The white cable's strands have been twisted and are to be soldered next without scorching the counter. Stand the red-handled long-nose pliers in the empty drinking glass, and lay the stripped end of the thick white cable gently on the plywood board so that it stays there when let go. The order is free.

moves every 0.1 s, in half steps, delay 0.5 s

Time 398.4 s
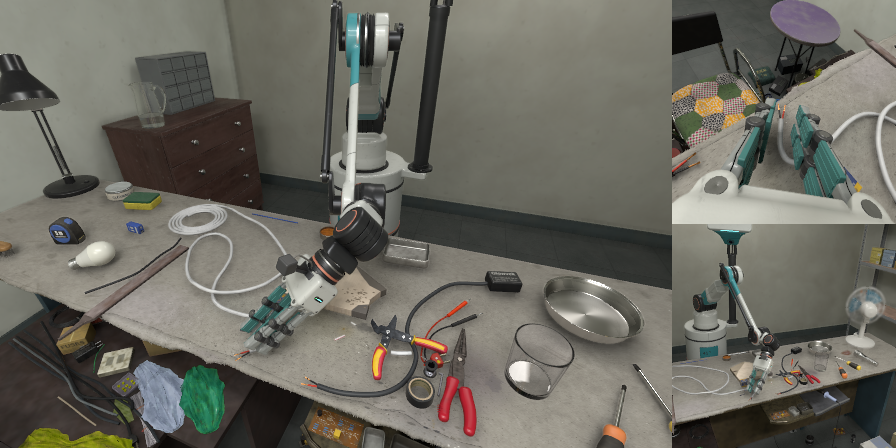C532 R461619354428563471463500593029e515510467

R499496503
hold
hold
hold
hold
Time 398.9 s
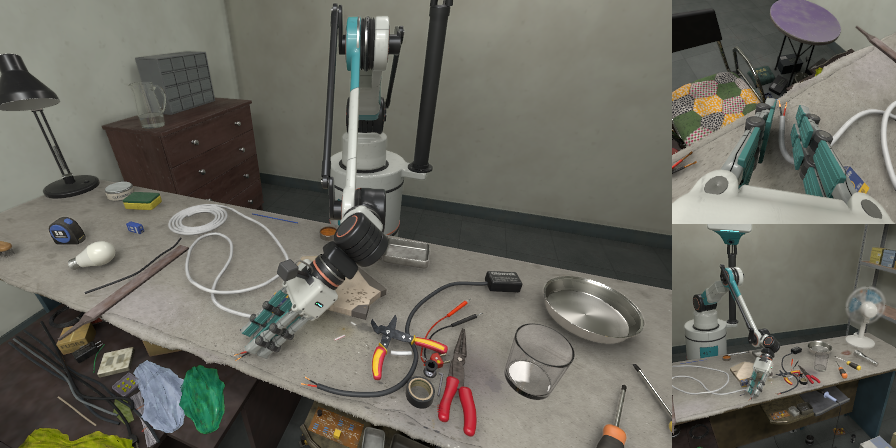C532 R461621354428563471463500593029e515512465

hold
R499498503500500500471
hold
hold
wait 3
R501492502
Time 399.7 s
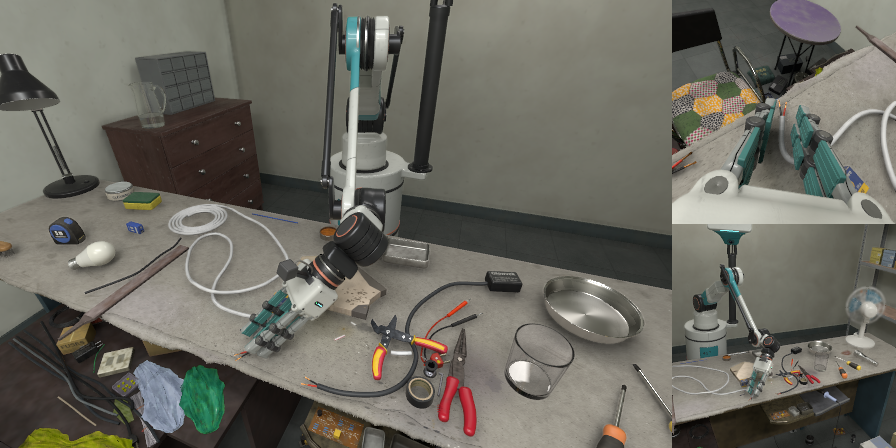C532 R461621354428563472463500593029e515512465

R500482500
R498466501
R497438499
R497416499
R497408499
R497414497
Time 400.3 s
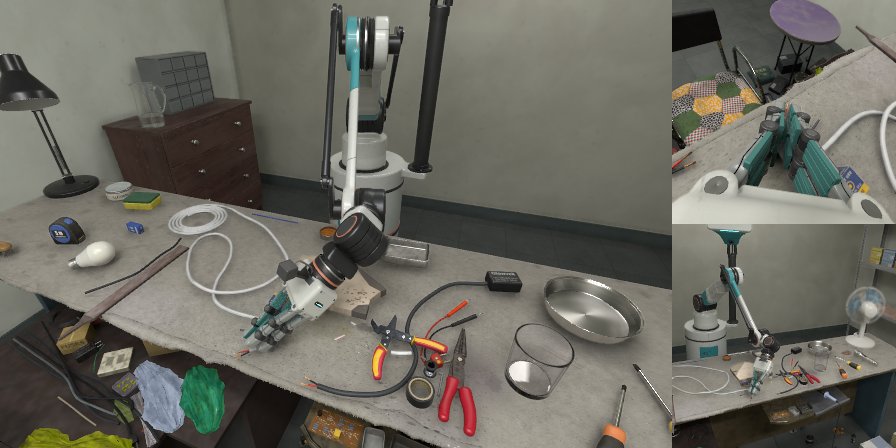C532 R461621354428563472463500593006e515512465

R499436496
R499462498
R498480501
hold
hold
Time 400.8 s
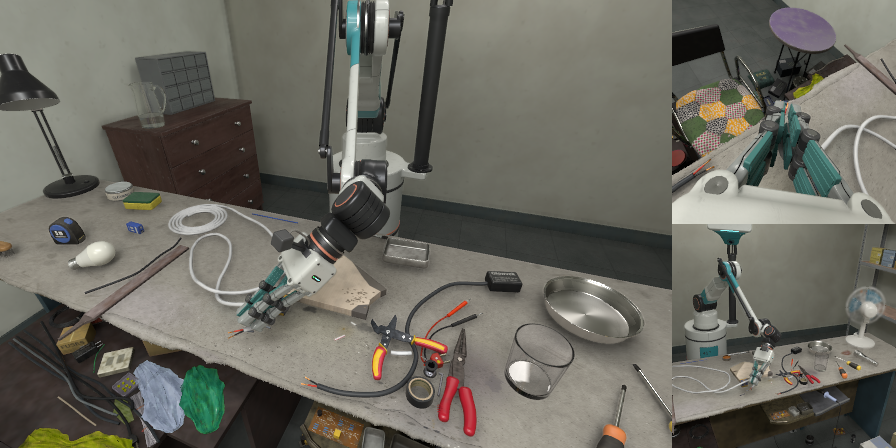C532 R461604353428564472463500593006e515503472

hold
hold
hold
R501498502
hold
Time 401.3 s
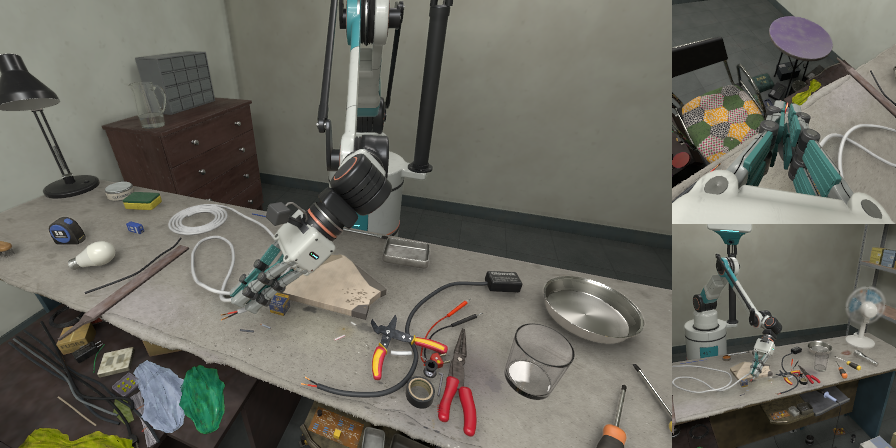C532 R461594352428563472463500593006e515500476

hold
R501496504
R506496510500498500500
R515498520500494500500
R528502536500488500500
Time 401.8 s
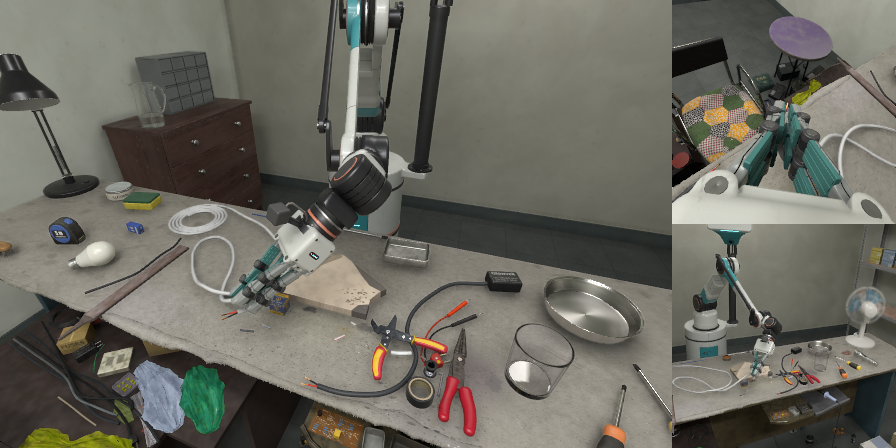C532 R461594352428563472463500593006e515500475

R538504552499484498500
R550506564501478497500
R556506570502476499500
R557506572500476500500
R557508572499474498500
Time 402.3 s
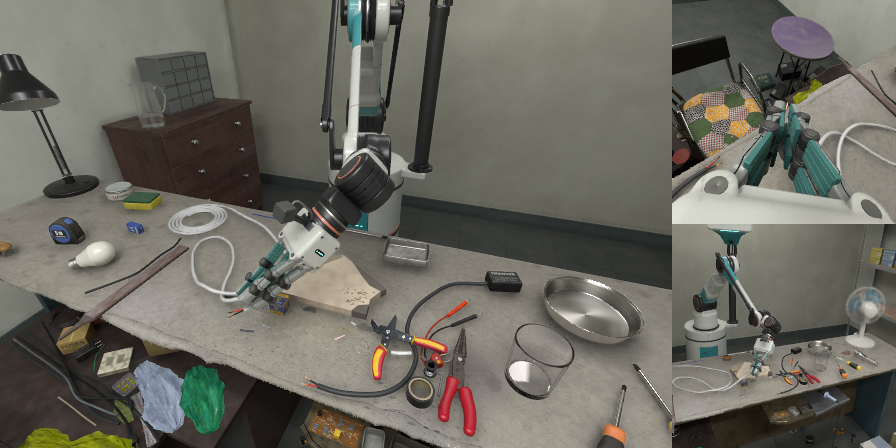C532 R463595355429563469460500592006e516498477

R557508572501474497500
R557508572502476499500
R557508572502476499500
R557510572501474497500
R554516571499474498500
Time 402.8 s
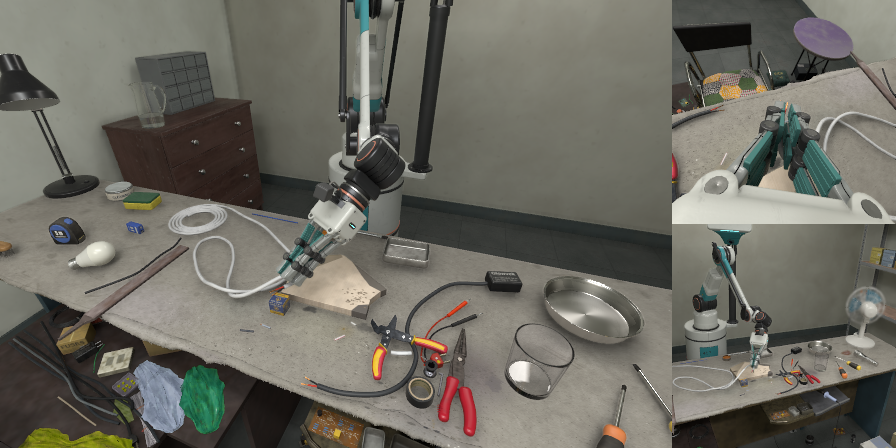C532 R478597373438563454441500581006e520487491

R550528564500476500500
R532544543502480499500
R511554522502486499500
R498548505
R494532500501498497500
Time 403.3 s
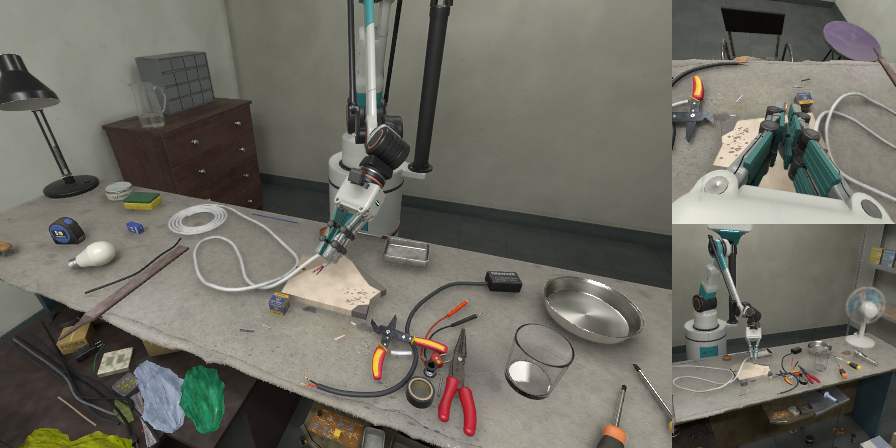C532 R494601393451564440423500563006e523479505

R496518501
R498512501500500500519
hold
hold
R499496503
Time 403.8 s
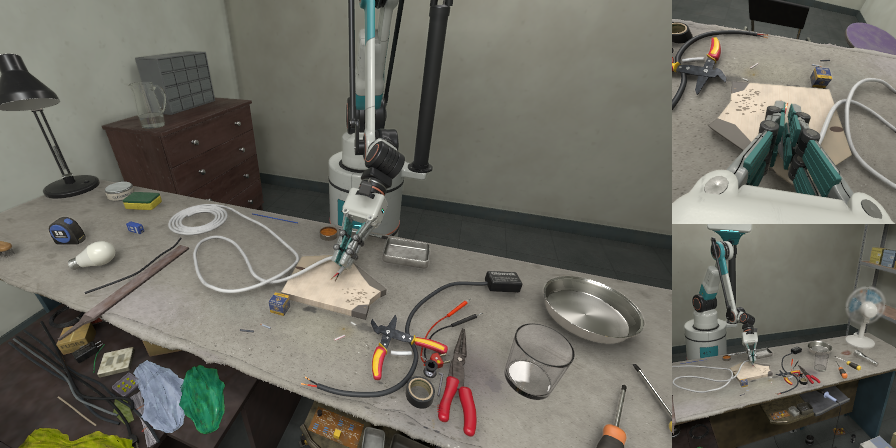C532 R500613400460563434415500552006e523481499

hold
R499498503
hold
hold
hold
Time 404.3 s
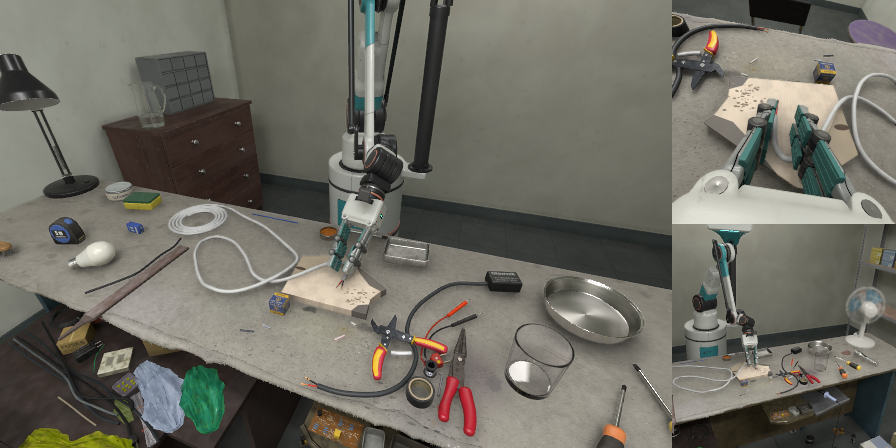C532 R500616400460564434415500552025e523484496

R502488499
R505474496
R510456492
R517442483
R534440462502496499500
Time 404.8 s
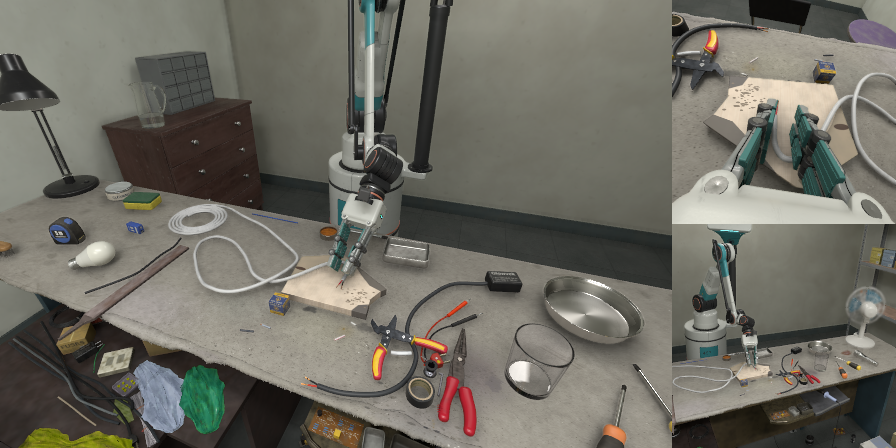C532 R499616400460564434415500552025e523484496

R550448441504494499503
R563472425505492496500
R570496416507490495503
R574508412509490494500
R573508414509490494500
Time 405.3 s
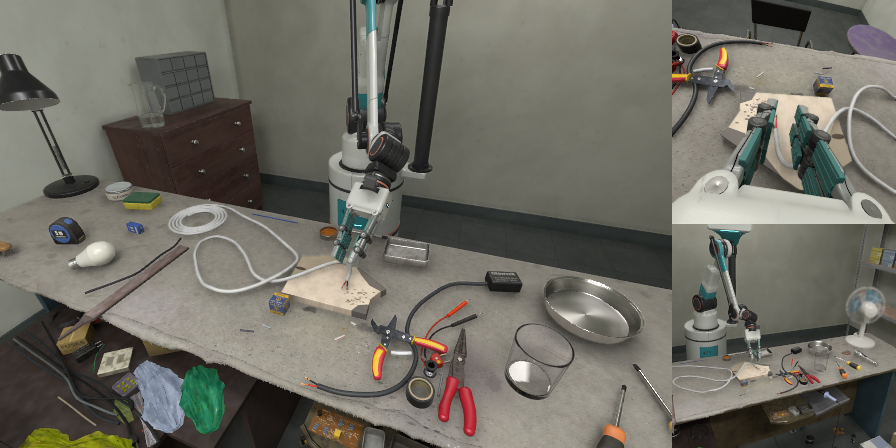C532 R503606397460564434414500552025e524479504

R574508416507488495500
R574508416507488495503
R570510418509490496500
R567508421507490497500
R557506434505490496500
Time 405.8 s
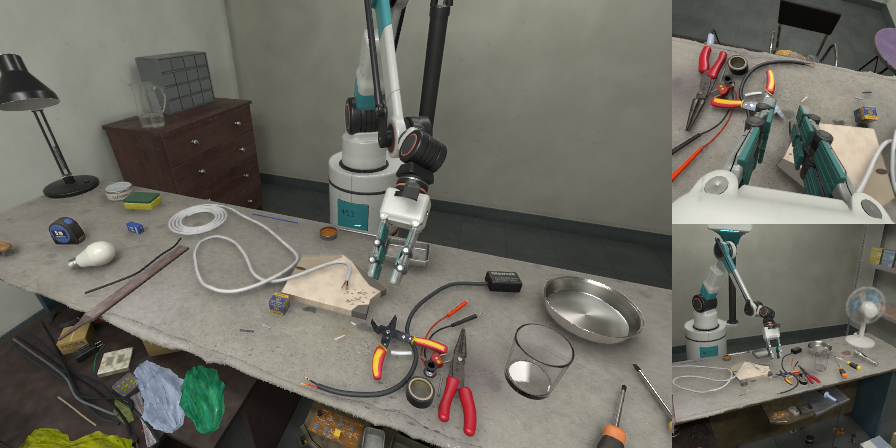C532 R522603374468571437411500545029e529481500

R544504450505492496500
R530502467
R518500480501498497500
R508498493499498498500
hold
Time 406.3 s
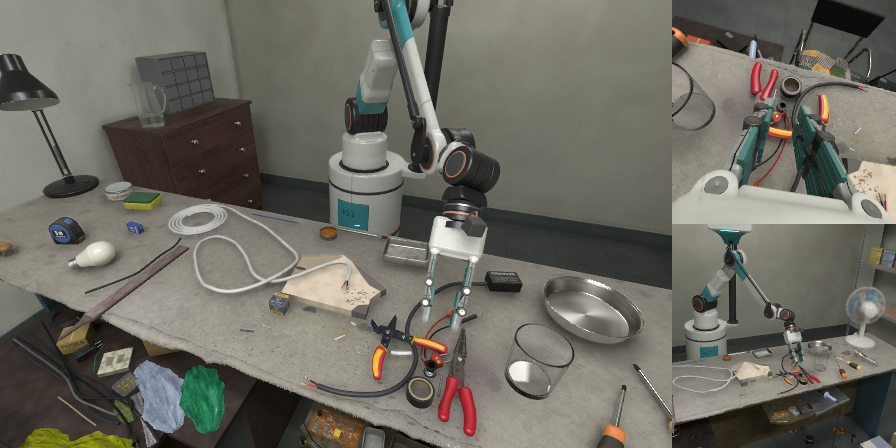C532 R542606351476577441407499536032e536492485

hold
R497502497502500499500
R494510490506500498500
R490522480509500496500
R488530475511502496500
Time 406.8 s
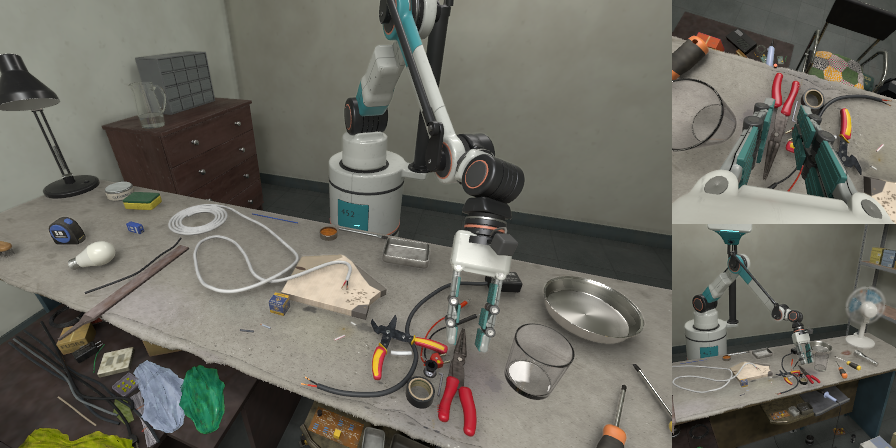C532 R548607344479579442406500533032e538498479

R488536477509502496500
R491536482507500497500
R494528490504500499500
R499520496502500499500
R503514501
